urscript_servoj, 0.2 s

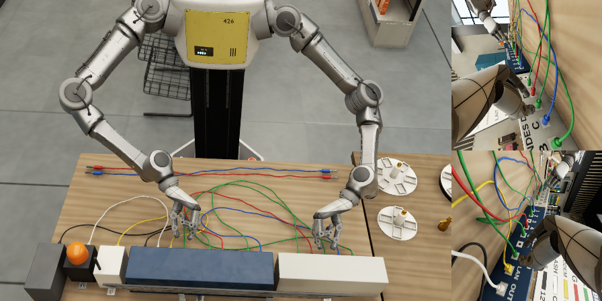R joints 63 46 -92 92 -18 -25 36, 743 -71 81, 83 -9 -56, 11 99 0, 11, tips 15 31 134, 17 71 135, 7 47 79, -11 43 71. L joints 31 55 -39 67 -50 33 35, 756 369 76, 83 0 -55, 0 100 0, 11, tips 15 -31 134, 17 -70 136, 7 -47 79, -11 -44 70. Torso joints 752. Base. Camera 1385 49 1246, -65 0 -76, -3 100 3
servoj([1.1028, 0.8004, -1.6133, 1.6006, -0.3167, -0.4306, 0.6363]) # right
rq_move(227) # right
set_thumb([0.015, 0.031, 0.134]) # right
set_index([0.017, 0.071, 0.135]) # right
set_middle([0.007, 0.047, 0.079]) # right
set_ring([-0.011, 0.043, 0.071]) # right
servoj([0.5397, 0.9661, -0.6738, 1.1728, -0.8713, 0.5835, 0.6150]) # left
rq_move(228) # left
set_thumb([0.015, -0.031, 0.134]) # left
set_index([0.017, -0.070, 0.136]) # left
set_middle([0.007, -0.047, 0.079]) # left
set_ring([-0.011, -0.044, 0.070]) # left
set_torso([0.752])
set_base([0.000, 0.000, 0.0000])

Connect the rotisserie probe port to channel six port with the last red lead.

servoj([1.1291, 0.8472, -1.6728, 1.7619, -0.2703, -0.6503, 0.6662]) # right
set_index([0.017, 0.071, 0.136]) # right
set_middle([0.007, 0.047, 0.080]) # right
servoj([0.4917, 1.0266, -0.6625, 1.2807, -0.8785, 0.5516, 0.6601]) # left
rq_move(230) # left
set_thumb([0.016, -0.032, 0.133]) # left
set_index([0.017, -0.069, 0.135]) # left
set_ring([-0.011, -0.043, 0.071]) # left
set_torso([0.751])
set_base([0.000, 0.000, -0.0001])
